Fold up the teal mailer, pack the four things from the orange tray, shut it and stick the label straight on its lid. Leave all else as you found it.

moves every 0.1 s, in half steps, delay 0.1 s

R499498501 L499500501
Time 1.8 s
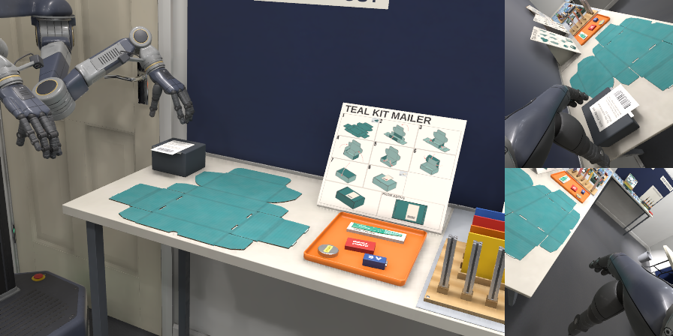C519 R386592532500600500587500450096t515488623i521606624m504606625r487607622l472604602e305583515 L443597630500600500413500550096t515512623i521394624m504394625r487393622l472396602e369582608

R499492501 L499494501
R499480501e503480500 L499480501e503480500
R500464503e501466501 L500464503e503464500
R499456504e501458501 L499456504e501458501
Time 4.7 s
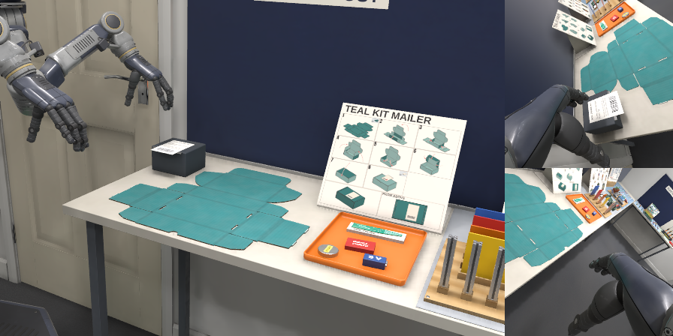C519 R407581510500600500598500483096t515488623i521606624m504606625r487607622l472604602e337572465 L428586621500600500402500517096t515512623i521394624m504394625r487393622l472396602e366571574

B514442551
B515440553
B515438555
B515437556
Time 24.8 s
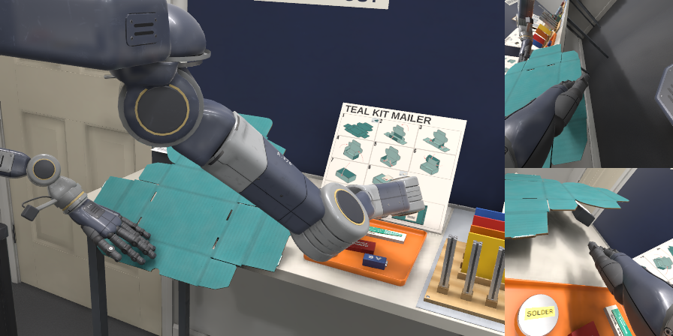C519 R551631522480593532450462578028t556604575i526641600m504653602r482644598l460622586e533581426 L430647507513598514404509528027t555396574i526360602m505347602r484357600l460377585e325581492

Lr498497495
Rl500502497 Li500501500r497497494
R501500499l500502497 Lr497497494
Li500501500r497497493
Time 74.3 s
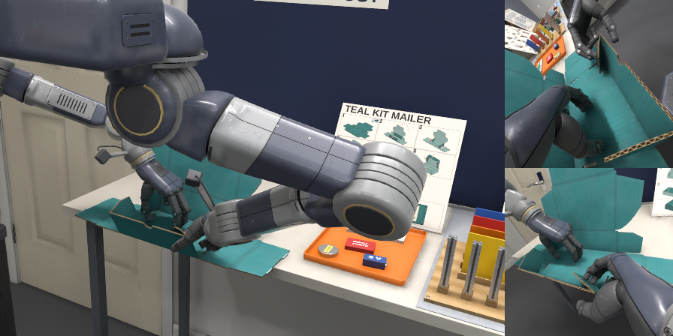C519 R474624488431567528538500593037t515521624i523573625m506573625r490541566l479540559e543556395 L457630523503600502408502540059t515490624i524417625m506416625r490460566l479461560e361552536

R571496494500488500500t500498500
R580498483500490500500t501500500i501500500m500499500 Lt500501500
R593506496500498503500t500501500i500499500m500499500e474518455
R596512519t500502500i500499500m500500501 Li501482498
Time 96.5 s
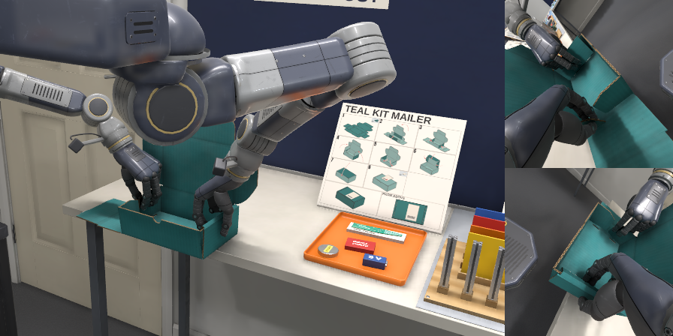C519 R488625505510599494413511549026t515528624i523568625m506569625r490540563l479540557e543528445 L444624534509598515413501549000t515460623i523447624m506444624r490458556l478458551e346550530

R504496496512500520500t501505499i500495499m500495499
R504498496512500520500t501508498i500495499l500500499
R503498497509500514500t501509498i500495499m500496499r500500499
Rt501511498m499496499
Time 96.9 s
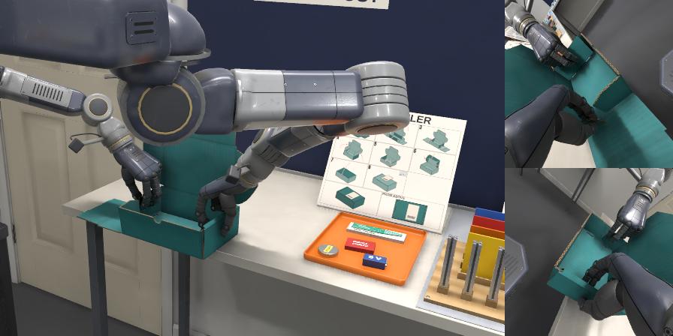C519 R488624505497600502413497549023t515528624i524566625m507566625r490541563l478540557e547537435 L444624534509598515413500549000t514460623i523447624m506444624r490458556l478458551e346550530

Rt501512497i499495499m499496498
R499500499500500503500t501512497i499494499m500495499
Rt501514496i499494499m500494498
Rt502515496i499494499r500500499l501500499
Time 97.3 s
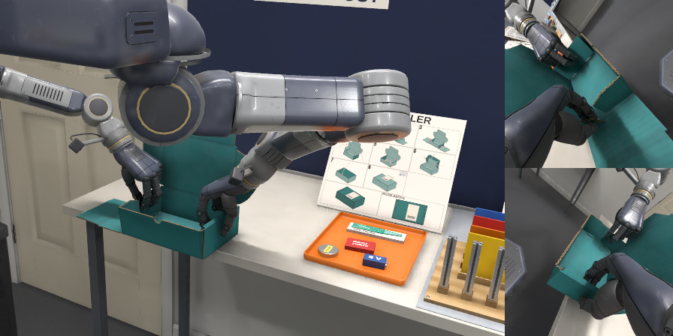C519 R488624505496600502413495548019t515530624i523564625m506564624r490541562l478540556e547539433 L445624534509598515413500549000t514460623i523447624m506444624r490458556l478458551e346550530

Rt502517495i499493498m500494498
Rt502518495i499493498m500494498
Rt502518494i499492498m500493498
Rt502519493i499491497m499492497
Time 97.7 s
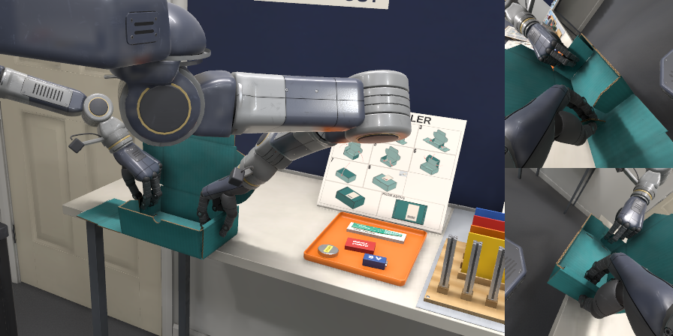C519 R488624504496600502413495548017t515531624i523563625m506563624r490541561l479540555e547539433 L445624534509598515413500549000t514460623i523447624m506444624r490458556l478458551e346550530

Rt502520493i499490497m499491497l500501499
Rt502521493i499490497r499500499
R500500500501500501500t502522492i499489497m500491497
R501502501504500510500t502523491m500491496r500501498l500500499
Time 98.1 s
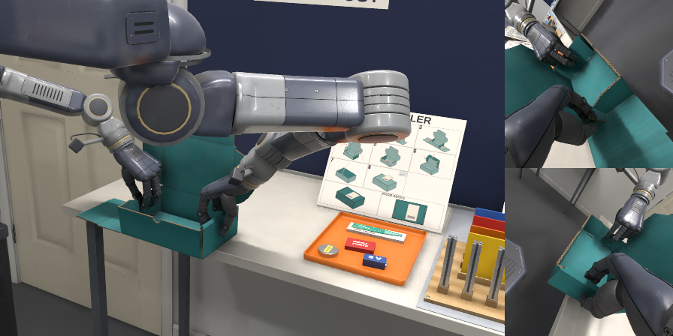C519 R488624505496600503413495548015t515532624i523562625m506562625r490541560l479541554e547539433 L444624534509598515413500549000t514460623i523447624m506444624r490458556l478458551e346550530

R501508501507500515500t502521492r500501498l500501498
R501516499t501517494i499492497m499493497r500501498e498540484
R501522499501500504500t501514496i499494498m500495498r500500498l500501498e499522496
Rt501511497i499495498
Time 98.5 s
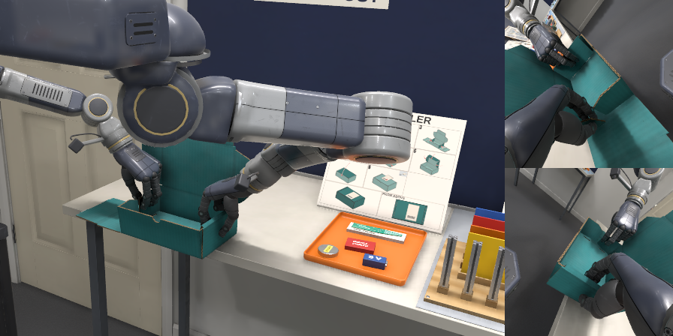C519 R488625505489599507413487547015t516532623i524561625m506562624r490544557l478542552e547546428 L444624534509598515413500549000t515460623i523447624m506445624r490458556l478458551e346550530

Rt501510498i499496499m500496499
R503520497499500501500t500510498i499497499m499497499r500499499
Rt500510497
Rt500510497m500498499
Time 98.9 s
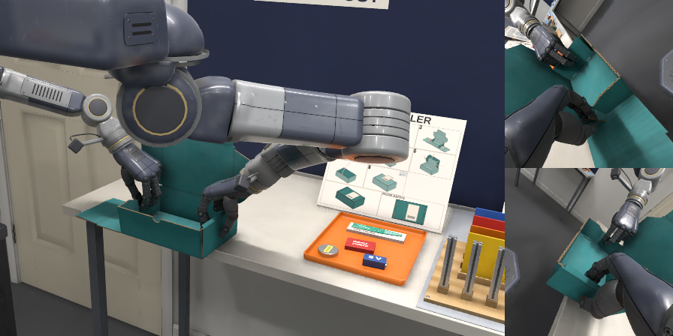C519 R488625505489599507413487547017t516529624i523561625m506561624r490544556l478542551e547546429 L444624534509598515413500549000t515460623i523447624m506445624r490458556l478458551e346550530

Rt500509498
Ri500498500 L501500499
L504500496
Rt500509498 L507500496t501494498i500502499m500503499
Rm500499500 L506500497t500499500i500501500m500501500
Lt500501500i500499500m500499500
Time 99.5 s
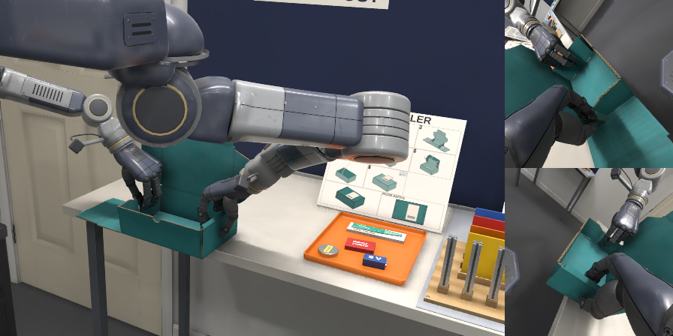C519 R488625505489599507413487547017t516529624i523561625m507561624r490544556l478542551e547546429 L445624534509598515413501549000t515460623i523446624m506445624r490458556l478458551e347550531

Lt500502500i500498500m500497500
hold
Lt500501500
Lt500504500i500495500m500497500r500501502l500501501
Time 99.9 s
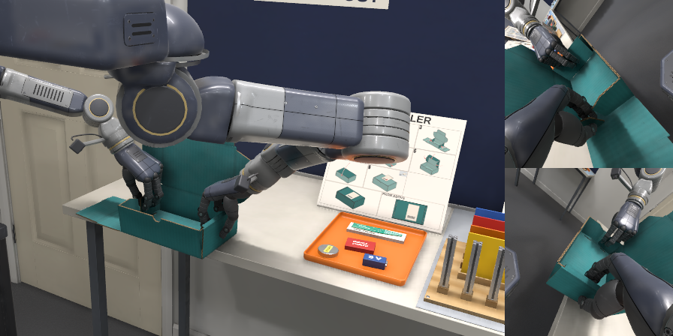C519 R488625505489599507413487547017t516529624i523561625m507561624r490544555l478542551e547546429 L445624534509598515413500549003t515462623i523445625m506442624r490458556l478458551e347550531

Lt500505501m500496501r501503503l501503503
L500500497500500497500t500507501i500494501m500495501r500501506l500501503
L499502496501500493500i500496501r500500504l501501505
L496504493503498486500i500497500m500497500r500500504l501501504
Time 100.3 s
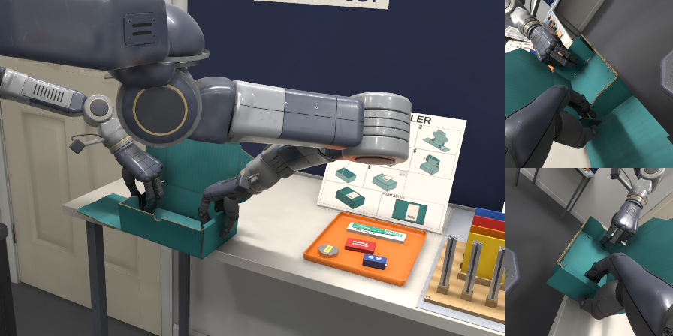C519 R488625505489599507413487547017t516529624i523561625m507561624r490544555l478542551e547546428 L445624534510598515413501549013t514467624i523439625m506438625r490460560l478460554e346550531

L493508487503496477500t501502500r500500503l501501504
L490510485502496472500r500500504l500500502
L490510485504496467500r500500504l500500502
L491508486504496467500r500500504
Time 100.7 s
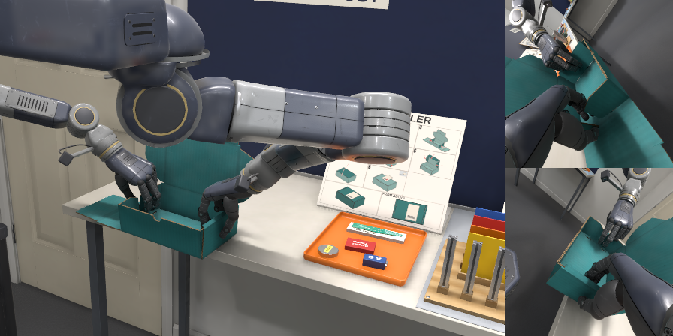C519 R488625505489599507413487547017t516529624i523561625m507562624r490544555l478542551e547546429 L444625532525595517413514547019t515470624i523437625m506435625r490460565l479461559e337560522

L493508487504496473500
L496506490503496480500r500499501
Lr500500499
Lr500500498
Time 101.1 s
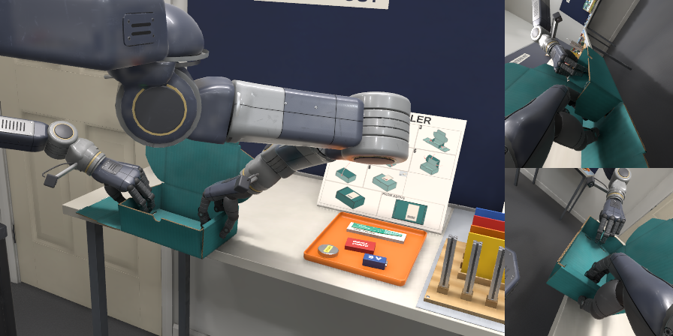C519 R488625505489599507413487547017t516529624i523561625m507562624r490544555l478542551e547546429 L443627529544587521416531544019t515471624i523436625m506435625r490460568l479461560e329575506

hold
hold
L501500501t500499500i500498500
Lt500495499i500501500m500502499r500500498l500500499
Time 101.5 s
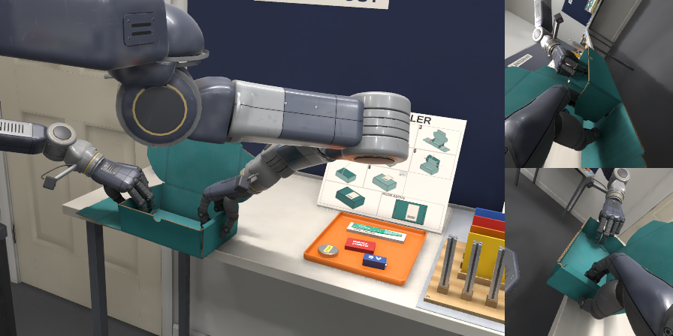C519 R488625505489599507413487547017t516529624i523561625m507562624r490544555l478542551e547546429 L443627529544587521416532544019t515470624i523436625m506435625r490460567l479461560e329575505

L501500501t501491498i500503500m500504499r500500497l501500497
Lt501487496i500506499m500506498r500500497
Li500505499r500500497l501499497
Lt500493498i500504499m500504499r500500497l501500497
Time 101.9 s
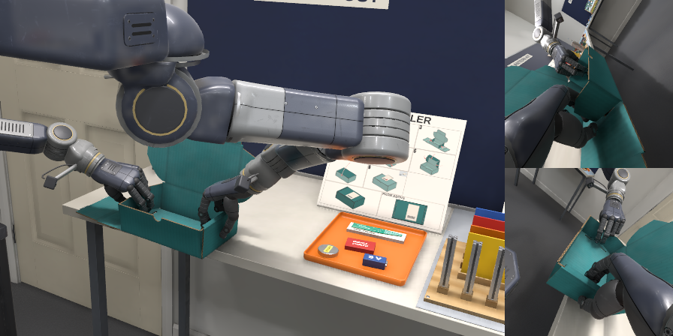C519 R488625505489599507413487547017t516529624i523561625m507562624r490544555l478542551e547546429 L443627530544587521416532544002t516458621i523441624m506441623r490460563l479461557e330575505

Lr500500497l500500498
Lt500500501r500500497l500500498
Lt500504502i500500501m500499501r500500497l500500498
Lr500499498l500499498
hold
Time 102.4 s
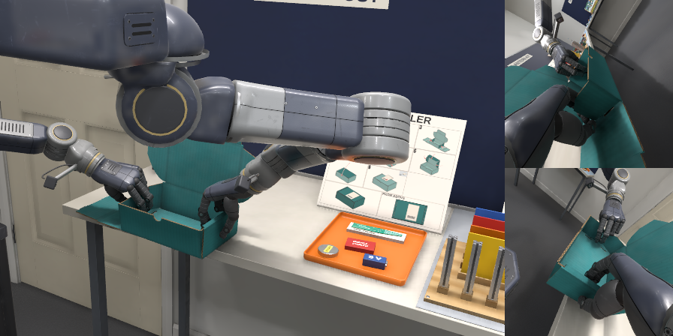C519 R488625505489599507413487547017t516529624i523561625m507562624r490544555l478542551e547546429 L443627530544587521416532544001t516458622i523442625m506442623r490460559l479461553e330575505

Lt500500501i500501500m500501501
Lt500499500r499498499l500499500
Lt499500502i500503501m501503502r500501508l500501507
Lm501503501r500501508
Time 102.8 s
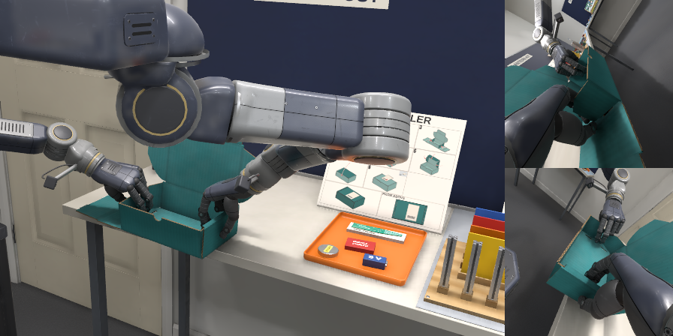C519 R488625505489599507413487547017t516529624i523561625m507562624r490544555l478542551e547546428 L443627530544587521416532544002t516460623i523442625m506443625r490459558l479459553e330575505

Lt500499501i500505500m500505500
Lt500499499i500502499m500501499
Lt501494498i500503499m499502499r500500499l501500500
Lt501488495i499504498m500504497r500500497l501500497
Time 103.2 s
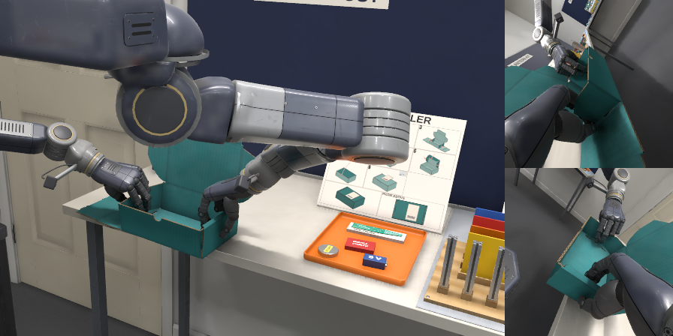C519 R488625505489599507413487547017t516529624i523561625m507562624r490544555l478542551e547546429 L443627530544587521416532544000t515460624i524446625m506447625r490460566l478461559e330575505

Lt502486495i499505498m500505497
Lt501493498i499503499m500502499r500500497
Lt501496499r500500497l501500498
Lt501497499i500501499m499500500l500500498
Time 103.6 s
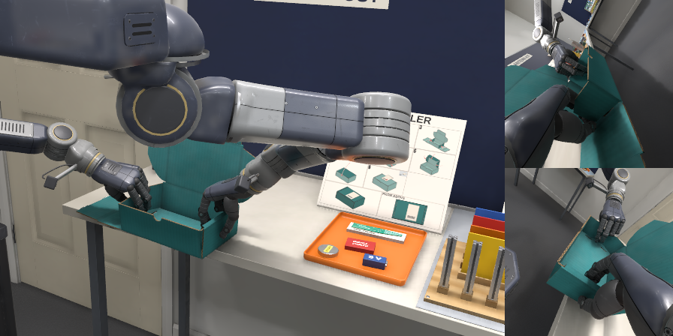C519 R488625505489599507413487547017t516529624i523561625m507562624r490544555l478542551e547546429 L443627530544587521416532544000t515457623i523447625m506448624r490460562l479461557e330575506

Li500502499m500501500r500500497l500500498
Lr500499498l500499498
hold
hold
Lr499499499l500499499
hold
L500500497
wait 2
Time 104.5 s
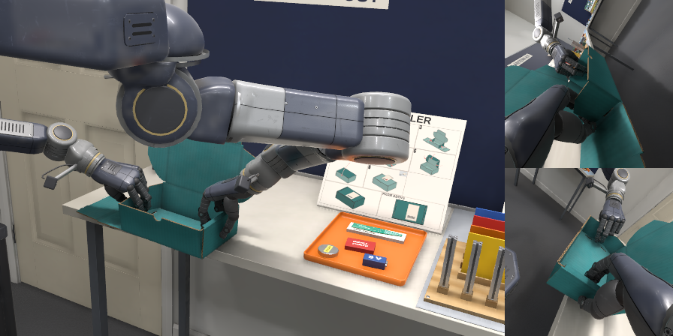C519 R488625505489599507413487547017t516529624i523561625m507561624r490544555l478542551e547546429 L443627530544587521416532544000t515458624i524447625m506448624r490459558l478459553e330575505

hold
Lt500499500i500501500
Lt500501500i500499500m500499500
Lt500502500i500498500m500497500
Lt500503500i500496500m500496500
hold
Lm500498500
Lt500502500m500498500r500500502l500501501
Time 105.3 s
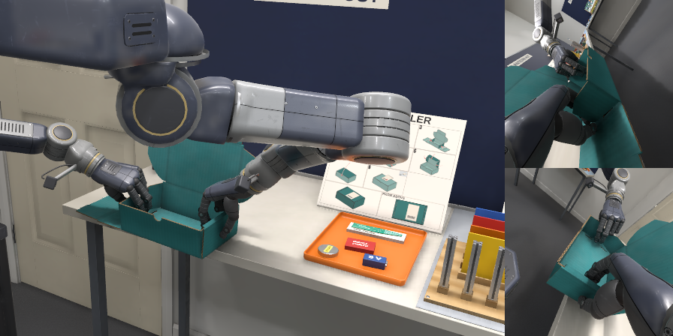C519 R488625505489599507413487547017t516529624i523561625m507561624r490544555l478542551e547546429 L443627530544587521416532544003t514462624i524443625m506444624r490459558l478459553e330575505

Lt501504500i500497500m500495500
Lt501505500i500496500m500495501r500502503l501502503
Lt501505500m500496501r500502503l501502503
Lt500504501r500502503l501502503
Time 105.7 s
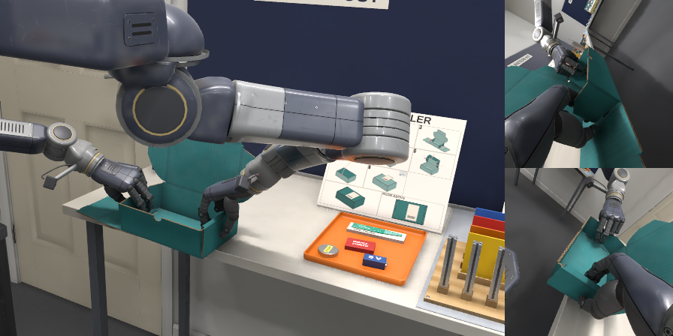C519 R488625505489599507413487547017t516529624i523561625m507561624r490544555l478542551e547546429 L443627530544587521416532544010t515465624i524440625m506440625r490460561l479461555e330575505

Lt500507501i500496501m500496501r500500502l500500502
Lt500507501m500497500r500500502l500500502
Lt501506500
Lt501504500m500499500r500500502l501500502
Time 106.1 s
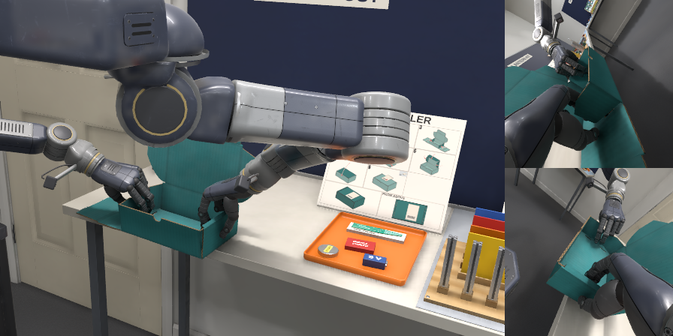C519 R488625505489599507413487547017t516529624i523561625m507562624r490544555l478542551e547546429 L443627530544587521416532544020t515471624i524436626m506436625r490461564l478462558e330575505

Lt501506500i500497499m500497500
L501498501500500503500r500499501l500499501
L503496503500502506500t501506500i500496500m500496500r500499501e503480523
L506494506499502513500e510462544
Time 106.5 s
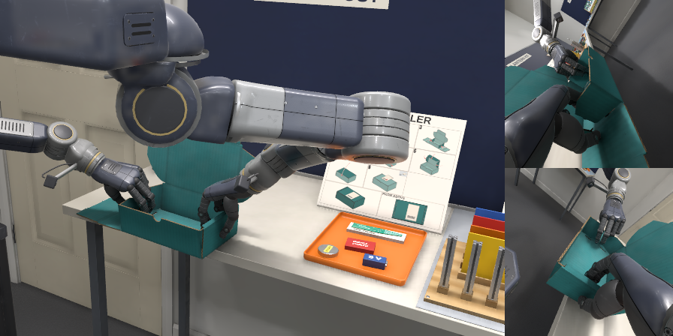C519 R488625505489599507413487547017t516529624i523561625m507562624r490544555l478542551e547546429 L443626530543588521416531544028t515476624i524433625m506433625r490460566l479461559e330575506

L509492508497502520500t500503500m500498500e521444562
L510488513496502527500t499500500i500499500m500499500
L513486515495502534500t499498500i500499500m500499500
L514484517496504535500
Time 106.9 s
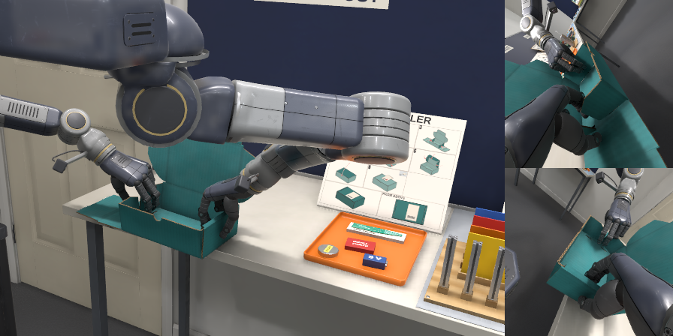C519 R488625505489599507413487547017t516529624i523561625m507561624r490544555l478542551e547546429 L445624532524596517412514546033t515479624i524431625m506431625r490460566l478461560e338558523

L514486517496504533500t500496500i500502500m500502500
L510490510497502520500
L503496503499500507500t501493499i499504499m500504499r500500498l501500498
Lt501489498i499506499m500506498r500500497l501500497
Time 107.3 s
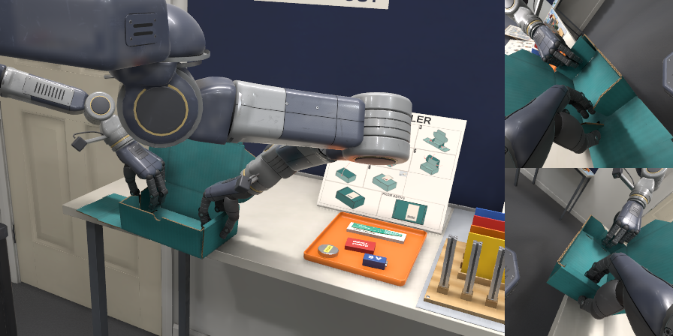C519 R488625505489599507413487547017t516529624i523561625m507561624r490544555l478542551e547546428 L446622534509598515412500548027t515475624i524432625m506432625r490460566l478461560e347550531

Li499506499r500500497
Lt500497500i500503500m500502500r500500497l501500497
L501500499t499504502i501498501m500498502r500500503l500500503
Lt499503501i501498500m500499501r500500503l500500503
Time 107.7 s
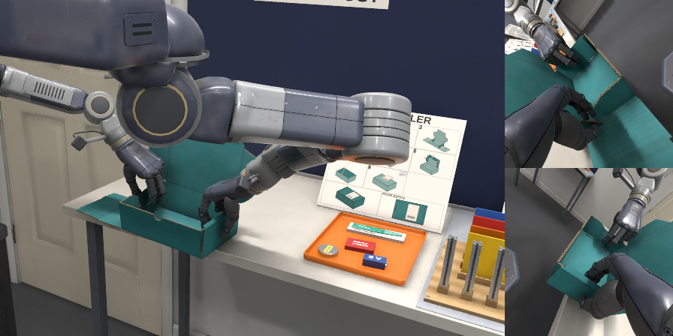C519 R488625505489599507413487547017t516529624i523561625m507561624r490544555l478542551e547546428 L446622534509598515412500548014t516467623i523438625m506437624r490460562l479461556e347549531

Lt499501501i501501501m500502501r500500503
Lt500498500i500501500m500501500
Lt500494498i499503499m500503499r500500498l500500499
Lt501492498i499504499m500503499r500500497l500500497
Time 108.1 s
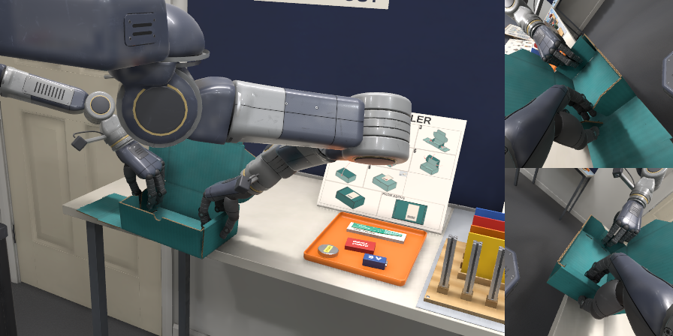C519 R488625505489599507413487547017t516529624i523561625m507561624r490544555l478542551e547546428 L446622534509598515412500548015t515468624i524438625m506437625r490460566l479461559e347549531

Lt500501500i500499500m500500501r500500501l500500501
Lt500500501i500500501m500501500r500500501l500500501
Lt500496499i500502500m500503499r500499499l500500499
Lt501492498i500505499m500504498r500500497l501500497
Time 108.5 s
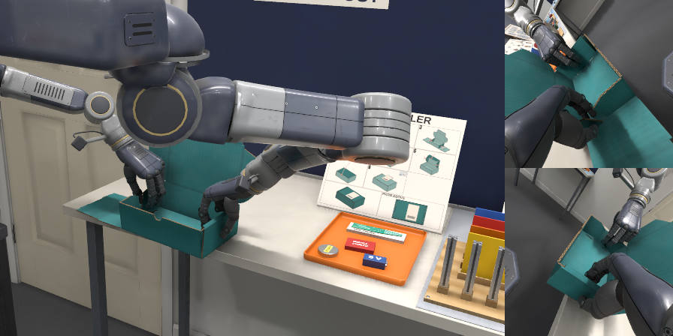C519 R488625505489599507413487547017t516529624i523561625m507561624r490544555l478542551e547546428 L446622534509598515412500548011t515465623i523439625m506439625r490460565l478461559e347549531

Lt500492498i500505499m500504499r500500497l501499497
Lt499504502i501500501m500499502r500500503l500500503
Lt499505502i500498501m500499501r500500503l500500503
Lt500498499i499502499m500503499r500500501l500500501
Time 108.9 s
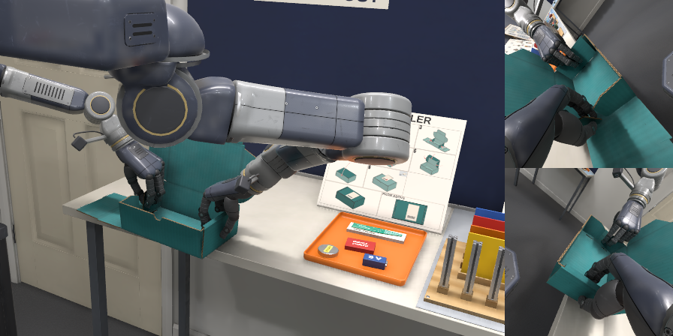C519 R488625505489599507413487547017t516529624i523561625m507561624r490544555l478542551e547546428 L446622534509598515412500548004t515461623i524442625m506442625r490460564l479461558e347549531

Lt500503501i500499500m499500500r500500501l500500501
Lt500500501i500502501m500502501
Lt500500501i500499500m500499500l500500501
Lt501492498i500504499m500503499r500500498l500500498
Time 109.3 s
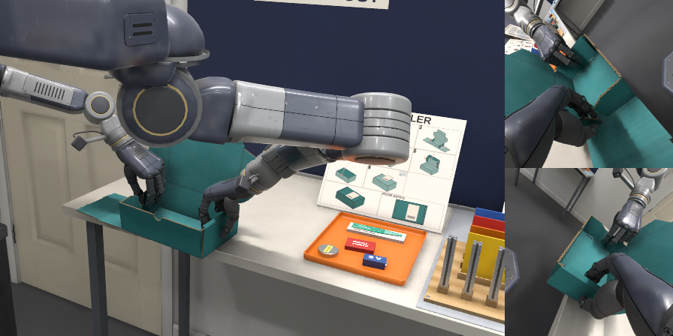C519 R488625505489599507413487547017t516529624i523561625m507561624r490544555l478542551e547546428 L446622534509598515412500548005t515463624i523442626m506443625r490460566l478461560e347549531

Lt501489496i499505498m500505498r500500497l501500497
hold
L500502497m500505498r500500497l501499497
L499504496r500500497
